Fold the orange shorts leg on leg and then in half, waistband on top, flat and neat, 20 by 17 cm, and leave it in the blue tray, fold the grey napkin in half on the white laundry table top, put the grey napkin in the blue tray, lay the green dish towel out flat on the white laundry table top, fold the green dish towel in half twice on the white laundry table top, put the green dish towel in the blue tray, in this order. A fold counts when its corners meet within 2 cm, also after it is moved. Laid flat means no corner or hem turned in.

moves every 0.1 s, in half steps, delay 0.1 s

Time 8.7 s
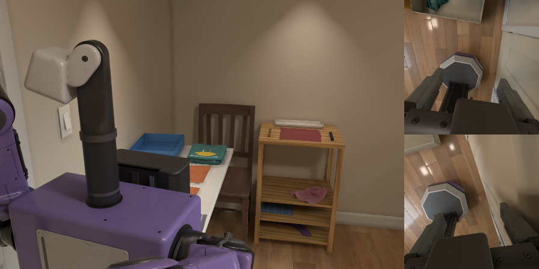C518 R344638376500600500407500536094e406534402 L402628311500600500407500536094e485566324

hold
B500500501
B500500505
B500500511
B500500517
B500500522
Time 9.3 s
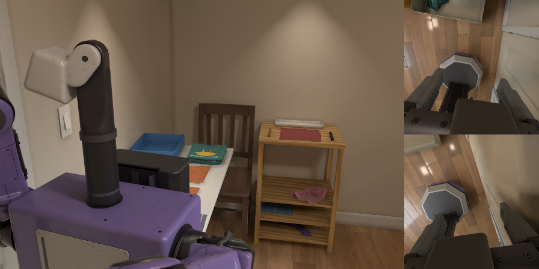C518 R345638374500600500406500535094e407534402 L404628310500600500406500535094e486566324

R502500499 L502500499 B500500527
B500500533
L502500499 B500500538
B500500543
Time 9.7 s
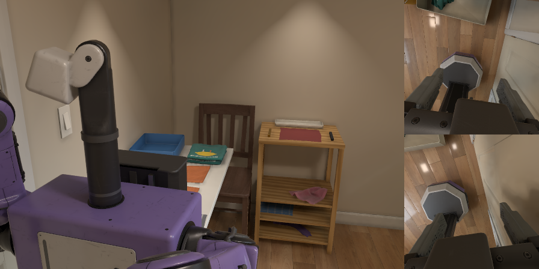C518 R349639366500600500404500528094e408534398 L412628307500600500404500528094e493566326

R502498499 B500500547
B500500552
B500500557
R502500499 B500500561
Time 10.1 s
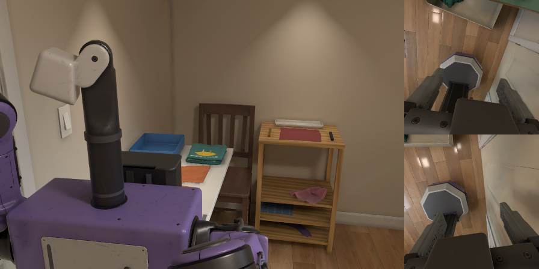C518 R357638352500600500401500515094e412534392 L428628302500600500401500515094e506566332

L503500501 B500500565
B500500568
B500500572
B500500576
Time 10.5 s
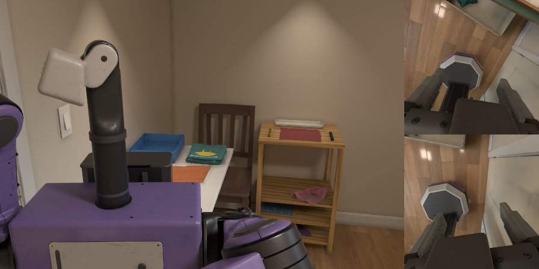C518 R372638335500600500400500496094e418534384 L450628298500600500400500496094e522566342

B500500579
B500500581
B500500583
B500500586
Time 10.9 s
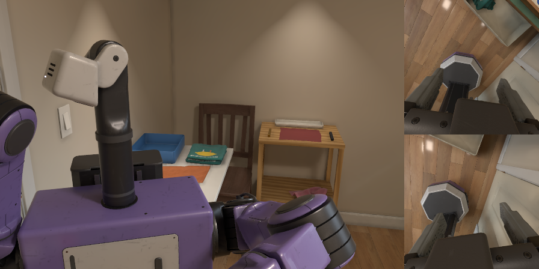C518 R393638318500600500403500474094e427534376 L478628300500600500403500474094e538566358

B500500588
B500500590
B500500591
L501498502 B500500592
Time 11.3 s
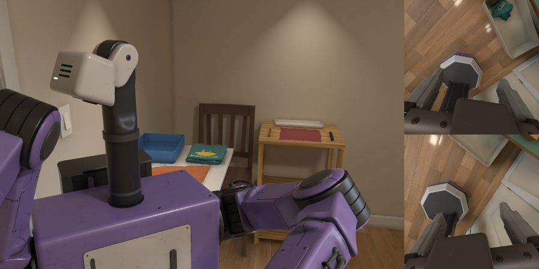C518 R421639305500600500413500451094e440534370 L507628308500600500413500451094e551566380

B500500592
R500500500 B500500592
B500500592
L500500500 B500500592
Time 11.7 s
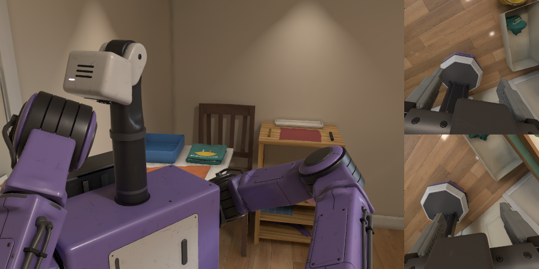C518 R452639299500600500428500430094e454534367 L535628325500600500428500430094e558566406

B500500591
B500500590
B500500588
B500500586
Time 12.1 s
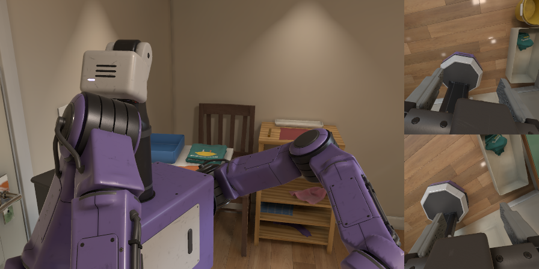C518 R484639302500600500449500414094e468534368 L557628348500600500449500414094e559566432

B500500584
B500500582
B500500579
B500500576
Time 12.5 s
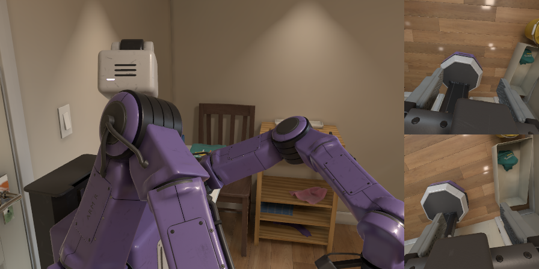C518 R512639312500600500471500404094e481534372 L572628375500600500471500404094e553566456

B500500572
B500500569
B500500565
L499500498 B500500561
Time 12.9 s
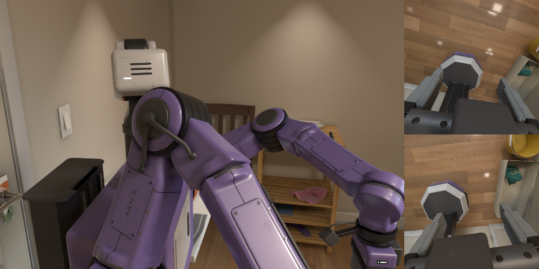C518 R533639325500600500491500400094e490534377 L579628399500600500491500400094e544566475

B500500557
B500500552
B500500547
B500500542
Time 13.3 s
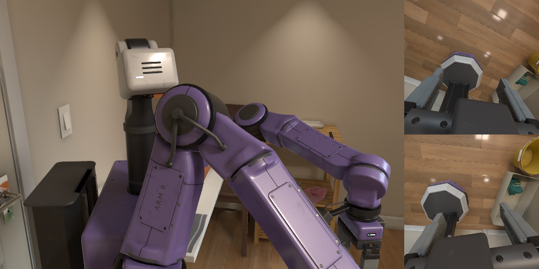C518 R548639339500600500508500400094e497534384 L581628420500600500508500400094e534566489

R499500498 B500500538
B500500533
B500500527
L499500498 B500500522
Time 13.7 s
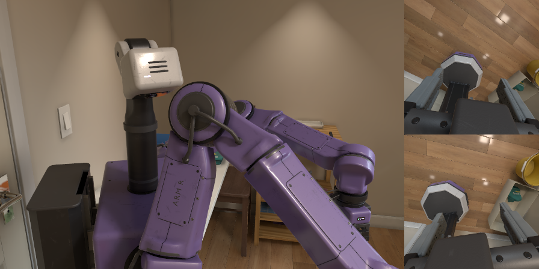C518 R556639349500600500518500402094e501534388 L581628432500600500518500402094e526566497

R499500498 B500500516
L500500496 B500500511
B500500505
R497500499 B502500502
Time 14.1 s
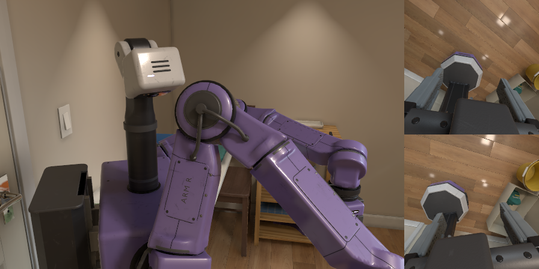C518 R560639355500600500524500403094e503534390 L580628439500600500524500403094e522566500

L500498500 B508500500
R500500500 B515500500
B523500499
B530500499
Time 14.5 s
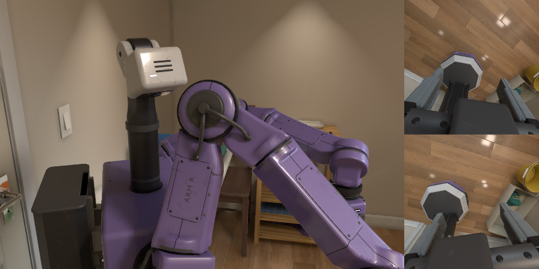C518 R562638356500600500524500403094e506534391 L582628440500600500524500403094e525566501

B537500499
L503502501 B543500500
B549500500
B555500500
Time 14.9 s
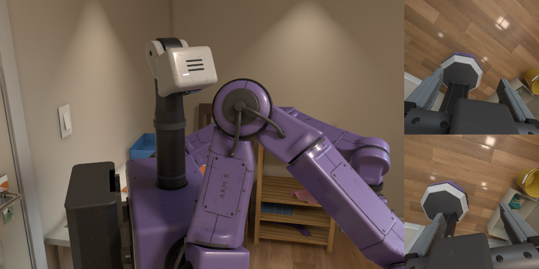C518 R574638358500600500524500403094e520534395 L594628443500600500524500403094e539566504

B560500500
B564500500
B568500500
B571500500
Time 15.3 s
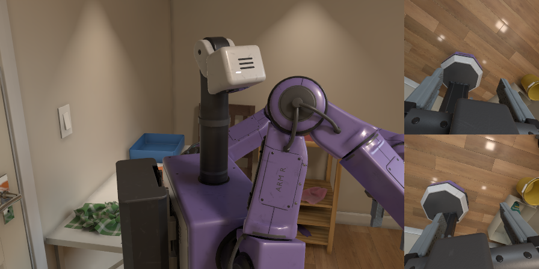C518 R600638365500600500524500403094e543534400 L620628450500600500524500403094e562566510

B574500500
B576500500
B577500499
B577500499
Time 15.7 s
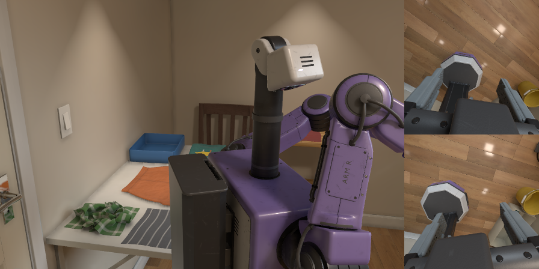C518 R629638372500600500524500403094e572534408 L649628457500600500524500403094e591566517

B577500500
B576500500
B573500500
B570500500
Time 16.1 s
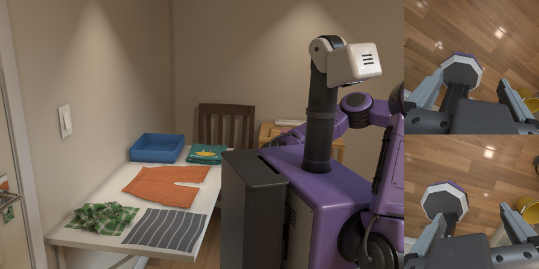C518 R660639380500600500524500403094e603534415 L680628464500600500524500403094e622566525

B567500500
R497498499 B564500500
B559500500
B554500500
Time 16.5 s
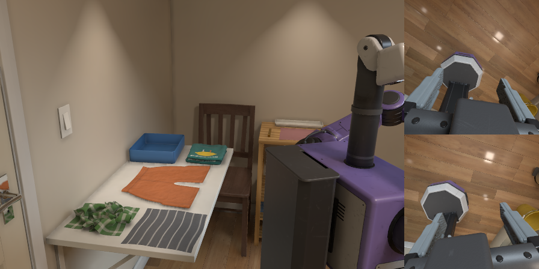C518 R687639386500600500524500403094e630534422 L707628471500600500524500403094e649566531

B548500500
B542500500
B536500500
B529500499
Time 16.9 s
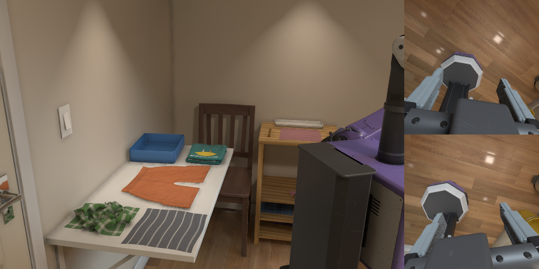C518 R707639391500600500524500403094e649534427 L727628476500600500524500403094e669566536

B522500499
B514500500
hold
B502500502
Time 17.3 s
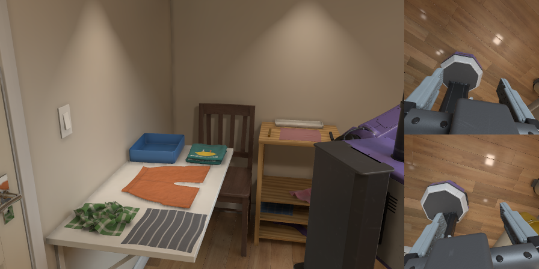C518 R717639393500600500524500403094e659534429 L736628478500600500524500403094e678566539

B503500505
B506500510
B508500515
B510500519
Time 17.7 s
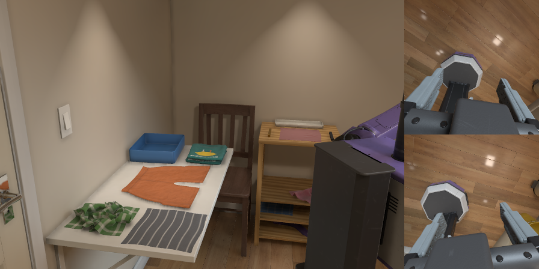C518 R718638395500600500525500403094e661534430 L737628480500600500525500403094e679566540

B513500524
B516500528
L499500503 B519500533
B521501537
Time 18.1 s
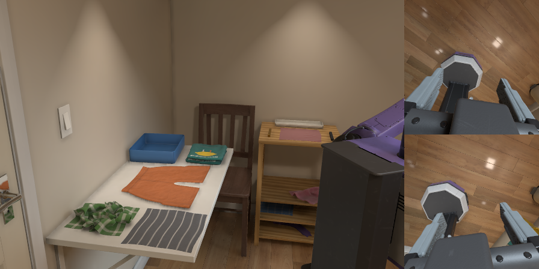C518 R727638403500600500531500405094e667534434 L740628489500600500531500405094e678566545

B523501541
R502500504 B525501544
B528501548
B530501553
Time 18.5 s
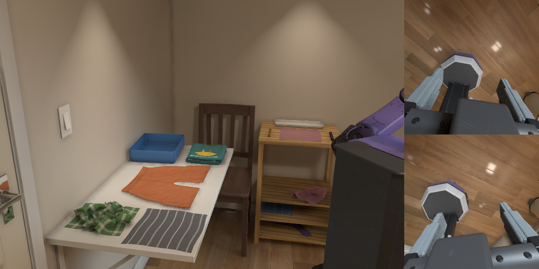C518 R742638419500600500542500409094e679534443 L745628506500600500542500409094e677566555

B532502557
B534502560
B536502563
B538502565
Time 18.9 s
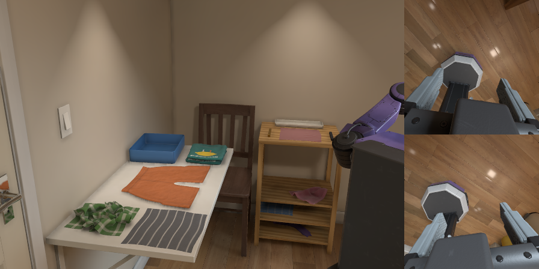C518 R759639444500600500556500417094e693534458 L749628531500600500556500417094e673566568

B540503570
B541503573
B543503575
L497500504 B544503576
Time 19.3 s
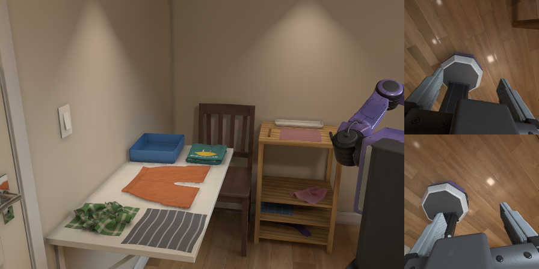C518 R775639479500600500571500430094e707534479 L747628561500600500571500430094e666566583

B546504580
B547504582
R497498504 B548504583
B549504584
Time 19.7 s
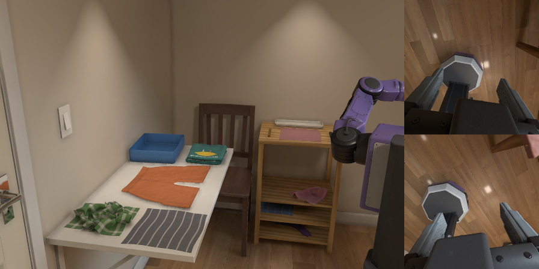C518 R784639521500600500585500448094e718534506 L738628595500600500585500448094e655566598

B550504587
B551505588
B551505590
B552505590
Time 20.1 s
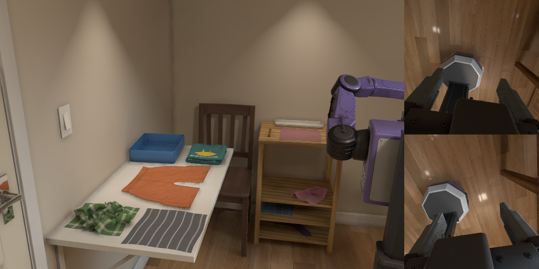C518 R783638569500600500596500470094e723534538 L720628629500600500596500471094e638566611

B552505589
B553505591
B552505591
B553505591
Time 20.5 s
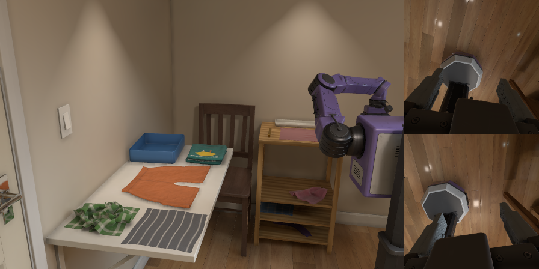C518 R769638617500600500600500497094e719534571 L692628659500600500600500497094e618566620

B552505591
B552505591
B551505590
B551505588
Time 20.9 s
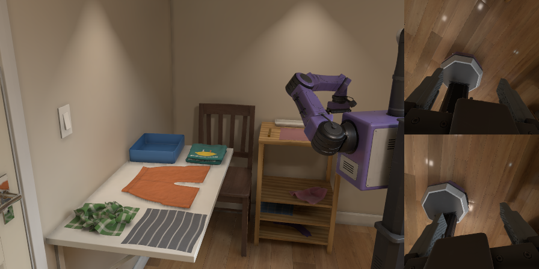C518 R742639660500600500597500523094e706534603 L657628681500600500597500523094e596566623

B551505587
R499500498 B550505586
B549505584
B548505582
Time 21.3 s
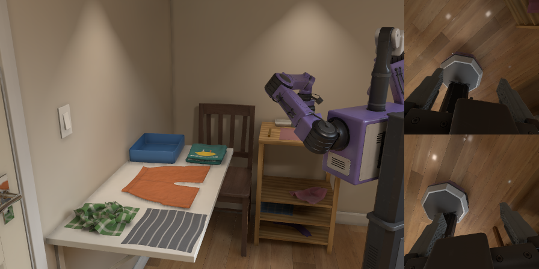C518 R706639694500600500588500547094e686534629 L619628692500600500588500547094e575566621

B547505579
B545504576
B544504572
B543504570
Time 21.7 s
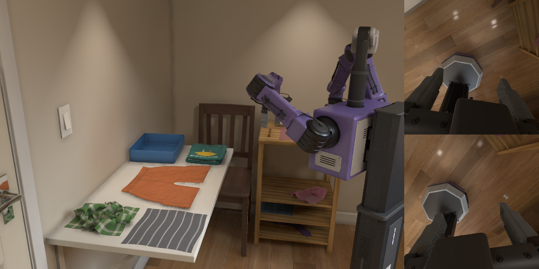C518 R665639716500600500574500567094e661534649 L581628693500600500574500567094e556566613

B541504568
B539503563
R501498497 B537503559
R504498498 L504498498 B536502556
